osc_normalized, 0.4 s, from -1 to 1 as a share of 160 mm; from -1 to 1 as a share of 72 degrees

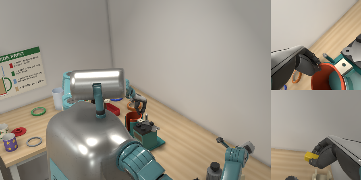R 538 -301 242, 29 59 -76, 95 -25 17, 19, tips 15 28 124, 21 62 126, 4 62 125. L 513 361 141, -6 0 -100, -100 2 6, 0, tips 15 -38 124, 24 -52 125, 7 -52 125. Base. Camera -453 -963 1172, 51 72 -47, 80 -60 -5

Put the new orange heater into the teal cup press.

[0.000, 0.000, 0.000, 0.000, 0.000, 0.000, 0.92, 0.000, 0.000, 0.000, 0.000, 0.000, 0.000, 0.000, 0.000, 0.000, -0.001, 0.000, 0.076, 0.000, -0.005, -0.001, 1.00, -0.013, 0.155, 0.061, 0.021, -0.082, 0.032, 0.009, -0.076, 0.038, 0.000, 0.000, 0.000]
